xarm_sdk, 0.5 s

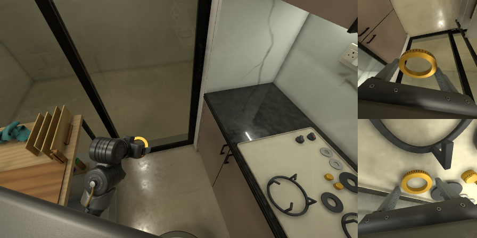R 489 -735 24, 32 -12 -94, 35 94 0, 90. L 420 271 189, 56 0 -83, 0 100 0, 91. Base. Camera 126 18 770, 63 16 -76, 25 -97 0
right.set_servo_cartesian([489.3, -734.7, 23.9, -179.7, 20.3, 159.9])
right.set_gripper_position(697)
left.set_servo_cartesian([420.1, 270.6, 189.4, -179.8, 34.3, 180.0])
left.set_gripper_position(701)
base.move(0.0, 0.0, 0.0)

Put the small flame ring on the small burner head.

right.set_servo_cartesian([488.8, -734.7, 19.2, -179.7, 20.3, 159.9])
right.set_gripper_position(550)
left.set_servo_cartesian([419.9, 271.1, 189.8, -179.8, 34.3, 180.0])
left.set_gripper_position(655)
